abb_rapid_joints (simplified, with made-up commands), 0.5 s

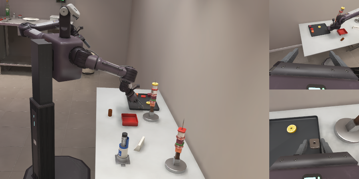R joints 72 37 -103 90 -57 -58 -14, 583 -237 36, 60 -36 -72, -52 -86 0, 48. L joints 73 115 -54 130 -50 38 -99, 397 310 374, 47 -57 -67, -78 -63 0, 110. Torso joints 755. Base. Camera -775 -1714 950, 61 70 -37, 78 -62 10
T_ROB_R: MoveAbsJ [72.0,37.5,-102.6,90.2,-56.5,-58.1,-13.7], v10, fine, tool0;
T_ROB_R: g_MoveTo 48.3;
T_ROB_L: MoveAbsJ [72.7,115.2,-53.6,130.3,-50.4,38.2,-99.4], v10, fine, tool0;
T_ROB_L: g_MoveTo 110.0;
Set_torso [755.5];
Set_base [0.0,0.0,0.0];

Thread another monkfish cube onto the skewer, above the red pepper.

T_ROB_R: MoveAbsJ [72.1,37.7,-102.9,90.3,-56.2,-57.9,-14.0], v10, fine, tool0;
T_ROB_R: g_MoveTo 45.3;
